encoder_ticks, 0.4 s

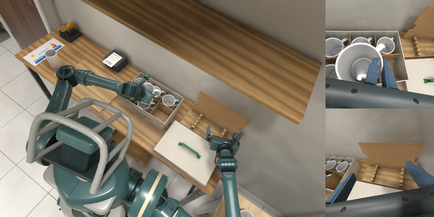R joints 78 103 -71 128 -101 34 21, 456 -376 298, 85 22 -47, 25 -97 0, 110. L joints 89 29 -83 112 -125 75 62, 516 17 232, 61 -26 -75, -39 -92 1, 10. Torso joints 381. Base. Camera -58 -225 1149, 49 14 -86, 45 -89 11
2933,3221,1244,3509,894,2437,2286,110,3059,2384,1106,3322,629,2904,2759,10,381,0,0,2048

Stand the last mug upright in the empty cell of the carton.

2931,3222,1241,3511,890,2432,2288,110,3069,2196,1087,3226,588,2974,2874,0,383,0,0,2048
